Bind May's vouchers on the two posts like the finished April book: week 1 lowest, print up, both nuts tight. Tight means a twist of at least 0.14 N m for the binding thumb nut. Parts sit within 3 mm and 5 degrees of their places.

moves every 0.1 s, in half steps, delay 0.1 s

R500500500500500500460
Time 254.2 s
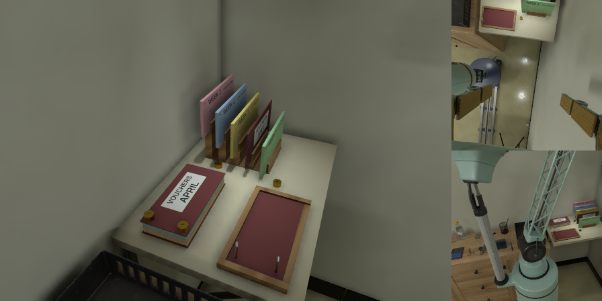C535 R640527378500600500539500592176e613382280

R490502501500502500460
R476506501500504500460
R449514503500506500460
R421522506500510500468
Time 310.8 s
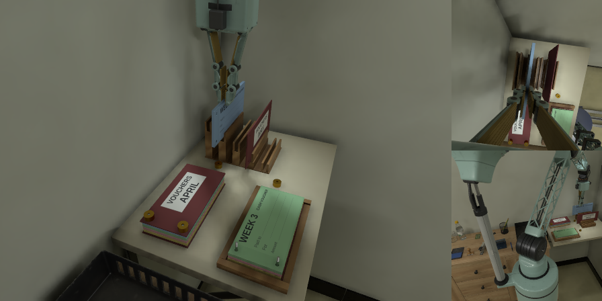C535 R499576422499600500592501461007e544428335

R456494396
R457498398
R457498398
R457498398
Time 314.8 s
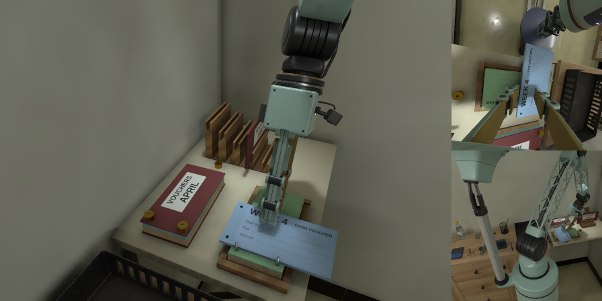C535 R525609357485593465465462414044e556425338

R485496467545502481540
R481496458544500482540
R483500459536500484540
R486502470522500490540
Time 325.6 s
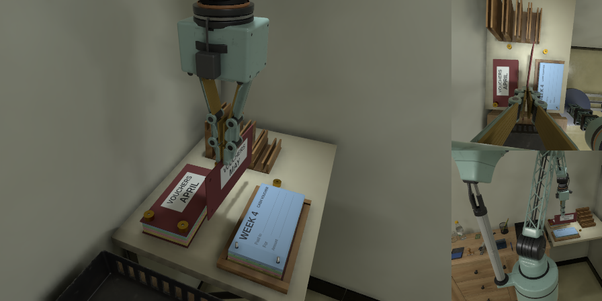C535 R500581366503600501588498452002e541405306

R537506471481572486500
R542506474478576486500
R542506477480578487500
R541504476479578489500
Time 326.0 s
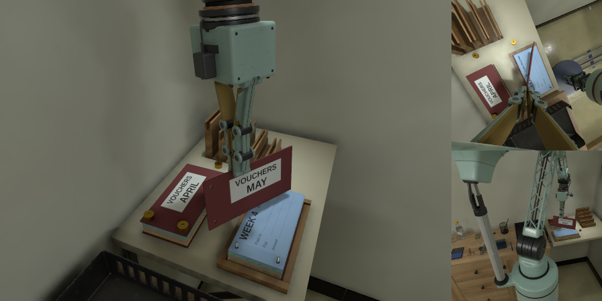C535 R508582359508598485550483415002e541406308

R542504474478576494500
R542506474476576497500
R540506473477576502500
R536508475479572504500
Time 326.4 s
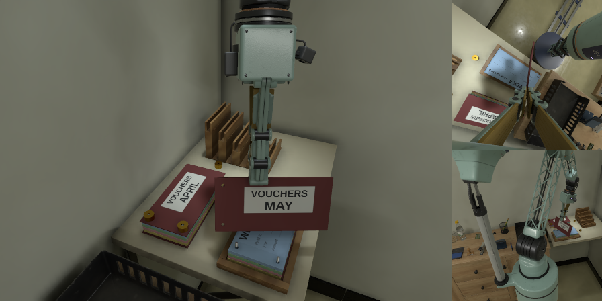C535 R516583353499594467496467406002e548408316

R528514482483554504500
R516520486489532503500
R505516491496512500500
hold
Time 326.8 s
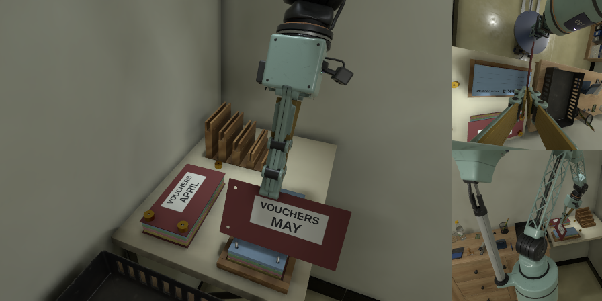C535 R521586349483590461466457416002e559410322

R500500500501500498500
R500500500
hold
R499508497
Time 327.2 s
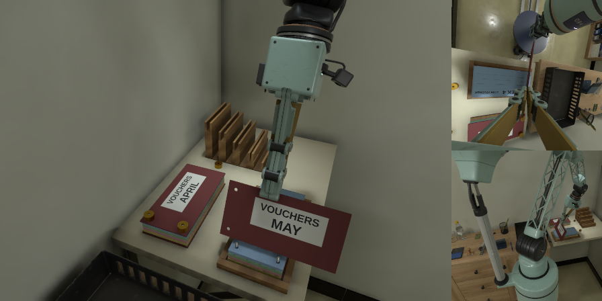C535 R521586348484591461465458416002e558410323

R498518496500500500538
R498516496
hold
hold
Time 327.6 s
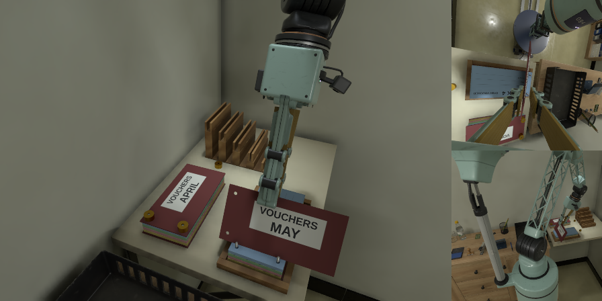C535 R521589348484591461465458416026e557411324

hold
hold
R502502501
R504512512
R509524524
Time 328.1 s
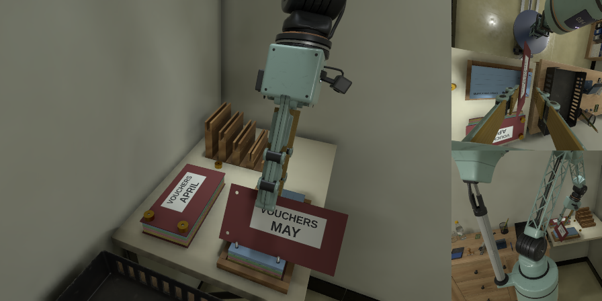C535 R521589348484591461465458416044e558411324

R512544533
R515558537
R514564530
R511556521503500499500
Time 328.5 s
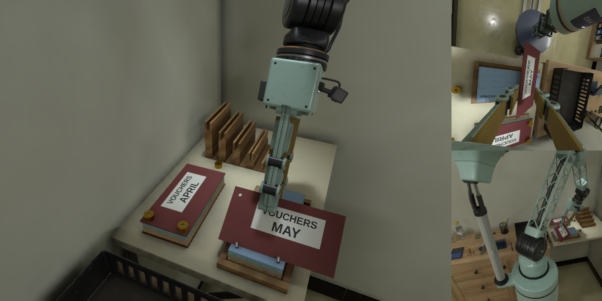C535 R523597354484590460465457417044e557419332

R505540515514500497500
R503526511527500491540
R496510488538500484540
R486504466546500479540
